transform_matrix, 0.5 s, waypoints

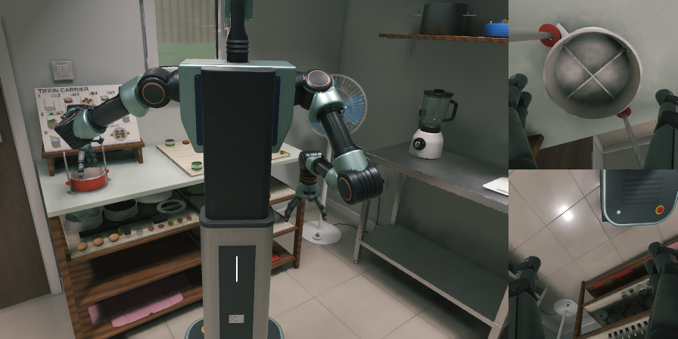R 161 -267 794, 0 0 -100, 0 100 0, 126, tips 0 -75 146, 12 74 147, -12 74 147. L 426 629 891, 1 0 -100, -100 -10 -1, 126, tips 0 84 140, 12 -83 141, -12 -83 141. Base. Camera -993 22 1465, 92 -7 -38, -6 -100 3
right matrix: -1.000 0.000 -0.002 0.161 0.000 1.000 0.000 -0.267 0.002 0.000 -1.000 0.794; gripper: 0.126; thumb: 0.000 -0.075 0.146; index: 0.012 0.074 0.147; middle: -0.012 0.074 0.147
left matrix: 0.097 -0.995 0.005 0.426 -0.995 -0.097 0.002 0.629 -0.002 -0.006 -1.000 0.891; gripper: 0.126; thumb: 0.000 0.084 0.140; index: 0.012 -0.083 0.141; middle: -0.012 -0.083 0.141
base: 0.000 0.000 0.000

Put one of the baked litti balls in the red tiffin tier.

left matrix: 0.232 -0.973 0.002 0.440 -0.972 -0.232 0.032 0.619 -0.031 -0.010 -0.999 0.900; thumb: 0.000 0.072 0.145; index: 0.012 -0.072 0.146; middle: -0.012 -0.070 0.146
